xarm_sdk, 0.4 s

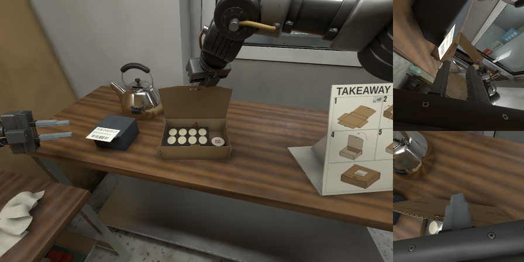R 649 62 211, 58 29 -76, 45 -89 0, 0. L 478 449 127, 52 -83 -21, 34 -3 94, 26. Base. Head 7 39. Camera 136 11 441, 77 9 -63, 12 -99 0
right.set_servo_cartesian([649.3, 61.5, 210.8, -180.0, -40.4, 26.6])
right.set_gripper_position(0)
left.set_servo_cartesian([478.2, 448.9, 126.9, 102.8, 15.6, 35.4])
left.set_gripper_position(204)
base.move(0.0, 0.0, 0.0)
head.move(6.9, 39.3)

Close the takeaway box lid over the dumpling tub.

right.set_servo_cartesian([579.9, 53.2, 179.3, -179.9, -40.1, 26.6])
left.set_servo_cartesian([477.4, 448.3, 127.6, 102.8, 15.5, 35.4])
